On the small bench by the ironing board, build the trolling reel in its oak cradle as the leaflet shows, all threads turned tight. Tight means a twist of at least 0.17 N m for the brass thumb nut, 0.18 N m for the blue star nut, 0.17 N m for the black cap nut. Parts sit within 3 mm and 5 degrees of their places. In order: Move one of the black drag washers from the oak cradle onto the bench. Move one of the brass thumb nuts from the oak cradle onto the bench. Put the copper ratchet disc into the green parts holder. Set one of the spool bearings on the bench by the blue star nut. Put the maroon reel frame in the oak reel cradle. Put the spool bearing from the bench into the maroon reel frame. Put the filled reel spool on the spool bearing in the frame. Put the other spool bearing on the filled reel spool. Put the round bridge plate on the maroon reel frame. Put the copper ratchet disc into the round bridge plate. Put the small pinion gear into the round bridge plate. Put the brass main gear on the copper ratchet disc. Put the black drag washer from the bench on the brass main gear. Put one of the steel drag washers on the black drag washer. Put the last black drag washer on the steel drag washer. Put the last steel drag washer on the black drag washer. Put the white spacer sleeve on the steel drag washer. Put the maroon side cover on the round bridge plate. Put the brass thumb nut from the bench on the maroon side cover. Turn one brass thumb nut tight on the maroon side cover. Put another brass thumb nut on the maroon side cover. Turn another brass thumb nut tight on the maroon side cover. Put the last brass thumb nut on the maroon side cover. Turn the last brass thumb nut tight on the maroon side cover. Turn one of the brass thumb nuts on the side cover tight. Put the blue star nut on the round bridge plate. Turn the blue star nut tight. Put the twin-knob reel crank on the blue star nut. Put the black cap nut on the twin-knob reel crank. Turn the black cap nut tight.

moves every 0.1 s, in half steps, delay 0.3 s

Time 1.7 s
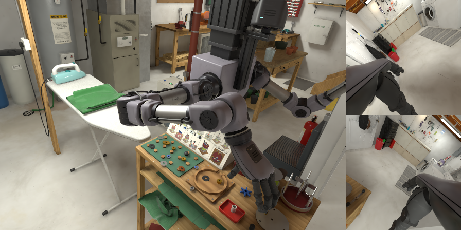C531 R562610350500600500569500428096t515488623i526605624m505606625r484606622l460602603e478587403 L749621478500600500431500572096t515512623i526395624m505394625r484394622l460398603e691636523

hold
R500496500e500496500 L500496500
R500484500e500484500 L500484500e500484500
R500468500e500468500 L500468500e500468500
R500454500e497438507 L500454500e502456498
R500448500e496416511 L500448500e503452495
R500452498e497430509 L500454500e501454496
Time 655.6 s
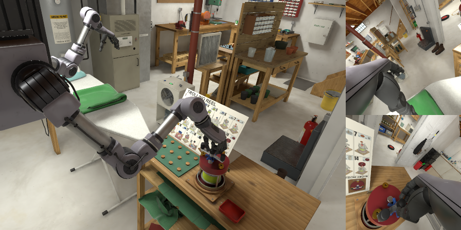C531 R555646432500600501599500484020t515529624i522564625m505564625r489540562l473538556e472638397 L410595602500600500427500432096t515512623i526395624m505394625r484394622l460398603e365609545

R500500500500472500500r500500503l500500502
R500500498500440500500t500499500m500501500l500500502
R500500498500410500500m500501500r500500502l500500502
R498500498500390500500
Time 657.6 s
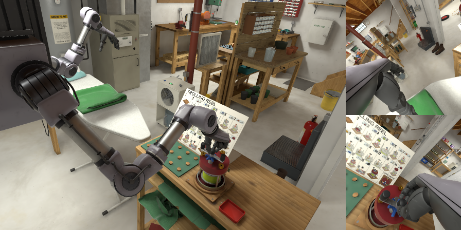C531 R555646432499600500585501552016t514532624i522562625m505563625r489540563l473538556e477631372 L410595602500600500427500432096t515512623i526395624m505394625r484394622l460398603e365609545

R500498500498518500500t499500500i500501500m500501500
R500500500498458500500i500501500m500501500
R500502498498414500500t500499499i500502500m500501499
R498500498500390500500
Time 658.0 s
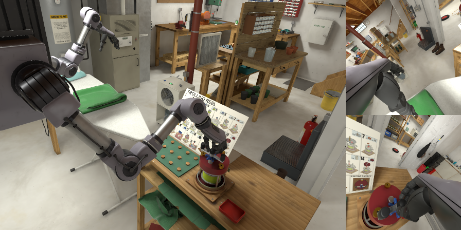C531 R555646432500600501600500490018t514530624i522563625m505564625r489540563l473538556e472638394 L410595603500600500427500432096t515512623i526395624m505394625r484394622l460398603e365610545

R497498496500380500500m500501500
R498498498502376500500
R498500498502380502500r500500501l500500501
R500498498502382502500t501499501i500499500m500499500r500500503l500500503
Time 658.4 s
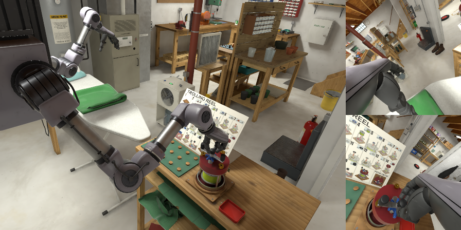C531 R555646432500600499586501551021t514529623i522565625m505565625r489540563l473538556e475635379 L410595602500600500427500432096t515512623i526395624m505394625r484394622l460398603e365609545

R502496500504398501500t501498501i500501500m500499500l500500503
R500496500504424501500t501505499i500498499m500497499r500500501
R500498500502482502500t500501500i500500501m500499500r500500501
R500500502500542500500t500502500i500501500
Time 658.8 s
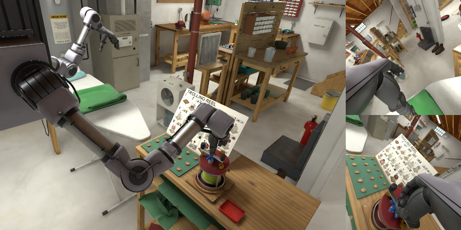C531 R555646432500600499519501598021t515529624i522565625m505565625r489540565l473537558e484623369 L410595602500600500427500432096t515512623i526395624m505394625r484394622l460398603e365609545

R500502500498586500500t501509498i500497499m500496499r500500499l500500499
R498500502500608500500t502517495i499492497m500492497r500500497l500500497
R501500504502618500500t502518495
R501500504502622498500t501515495m500491496r500500497
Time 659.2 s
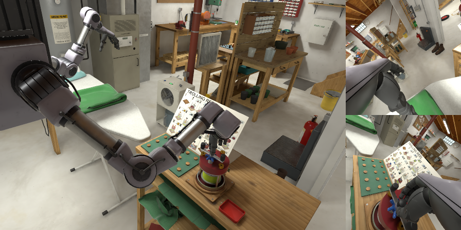C531 R555646432500600499519501598020t515529624i522565625m505564625r489540566l473538559e487621371 L410595602500600500427500432096t515512623i526395624m505394625r484394622l460398603e365609545

R502498502500620498500t501514496m500492497r500500497l500500498
R502498502498618498500t501510497i500496499m500494498r500500498
R502498502498602500500t500503499i500499500m500498499r500500501l500500499
R500498502498574500500t501500500i500501500m500501500l500500501
